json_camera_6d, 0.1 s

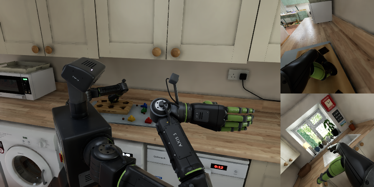R 283 46 577, 85 -5 53, 53 17 -83, 96, tips 15 -12 123, 21 106 124, 4 106 125, -13 107 122, -28 104 102. L -215 67 1558, 7 65 76, 99 6 -13, 4, tips 15 -33 124, 16 -60 125, 7 -45 63, -10 -42 56, -22 -41 51. Base. Camera 665, 0 -94 -35
{"right": {"position": [0.283, 0.046, 0.577], "rotation": [0.045, -0.985, -0.168, 0.533, 0.166, -0.830], "gripper": 0.096, "thumb": [0.015, -0.012, 0.123], "index": [0.021, 0.106, 0.124], "middle": [0.004, 0.106, 0.125], "ring": [-0.013, 0.107, 0.122], "little": [-0.028, 0.104, 0.102]}, "left": {"position": [-0.215, 0.067, 1.558], "rotation": [0.131, -0.762, 0.635, 0.989, 0.057, -0.135], "gripper": 0.004, "thumb": [0.015, -0.033, 0.124], "index": [0.016, -0.060, 0.125], "middle": [0.007, -0.045, 0.063], "ring": [-0.010, -0.042, 0.056], "little": [-0.022, -0.041, 0.051]}, "base": [0.000, 0.000, 0.000]}

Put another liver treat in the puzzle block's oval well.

{"right": {"position": [0.284, 0.046, 0.577], "rotation": [0.044, -0.985, -0.168, 0.533, 0.166, -0.830], "gripper": 0.096, "thumb": [0.015, -0.012, 0.123], "index": [0.021, 0.106, 0.124], "middle": [0.004, 0.106, 0.125], "ring": [-0.013, 0.107, 0.122], "little": [-0.028, 0.104, 0.102]}, "left": {"position": [-0.215, 0.066, 1.558], "rotation": [0.132, -0.762, 0.634, 0.989, 0.058, -0.136], "gripper": 0.009, "thumb": [0.015, -0.029, 0.124], "index": [0.015, -0.064, 0.125], "middle": [0.007, -0.044, 0.063], "ring": [-0.010, -0.042, 0.056], "little": [-0.021, -0.041, 0.051]}, "base": [0.000, 0.000, 0.000]}
